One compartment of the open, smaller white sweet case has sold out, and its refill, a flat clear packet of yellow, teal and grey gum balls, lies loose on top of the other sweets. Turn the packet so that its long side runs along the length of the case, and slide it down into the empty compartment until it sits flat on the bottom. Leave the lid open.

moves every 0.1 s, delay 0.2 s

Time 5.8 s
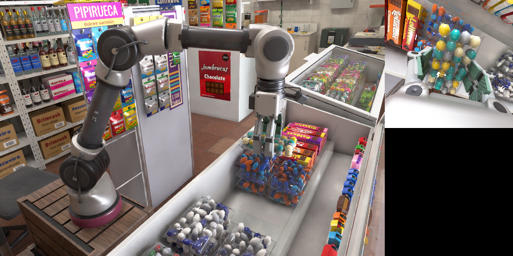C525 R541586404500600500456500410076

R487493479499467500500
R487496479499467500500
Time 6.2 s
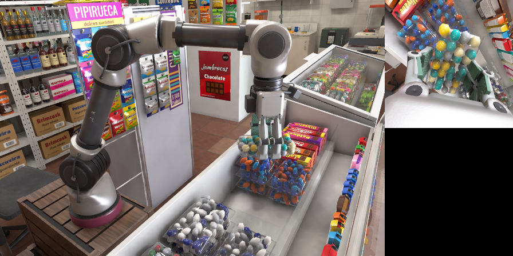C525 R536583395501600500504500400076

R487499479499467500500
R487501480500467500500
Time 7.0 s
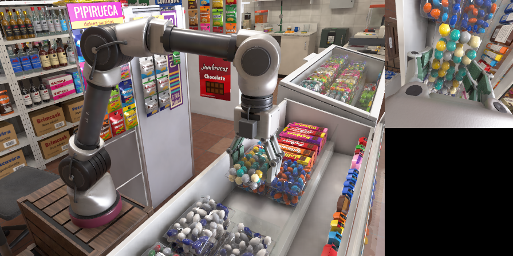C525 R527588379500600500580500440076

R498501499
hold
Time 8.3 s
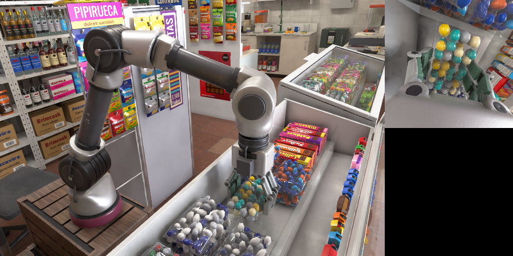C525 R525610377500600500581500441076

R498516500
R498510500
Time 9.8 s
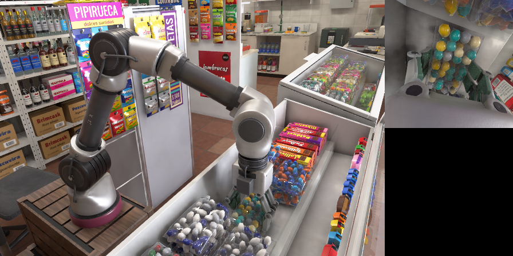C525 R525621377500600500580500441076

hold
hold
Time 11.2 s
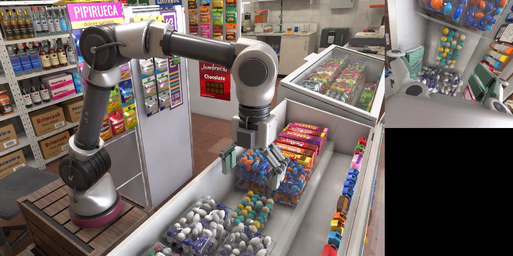C525 R525590377500600500581500441105

R499481500
R498489500
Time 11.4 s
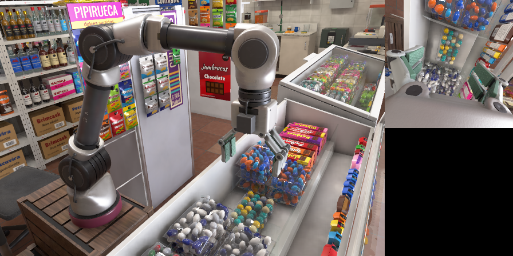C525 R525582377500600500581500441105

hold
hold
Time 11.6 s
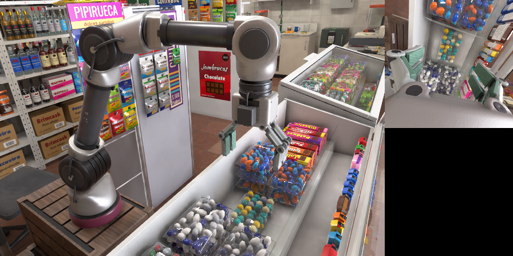C525 R525579377500600500581500441105

hold
hold
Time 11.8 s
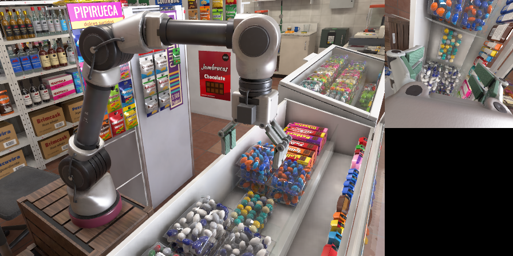C525 R525579377500600500581500441105

hold
hold
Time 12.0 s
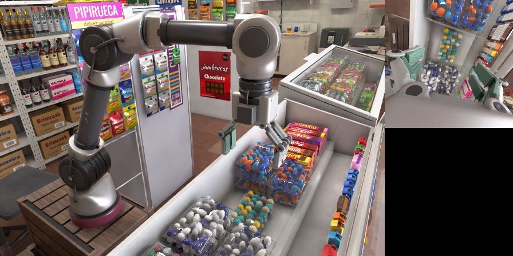C525 R525579377500600500581500441105

hold
hold
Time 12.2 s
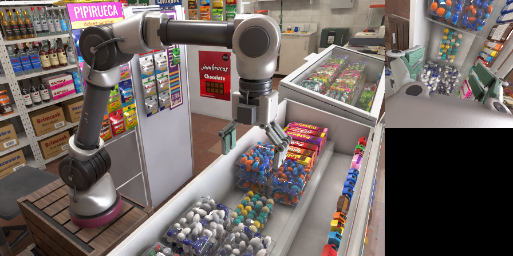C525 R525579377500600500581500441105

hold
hold
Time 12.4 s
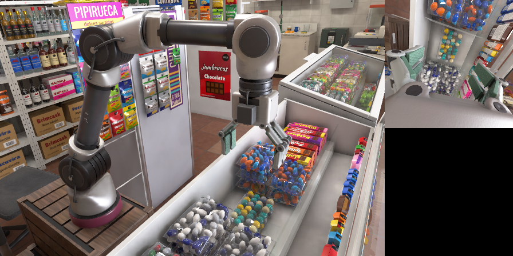C525 R525579377500600500581500441105

done
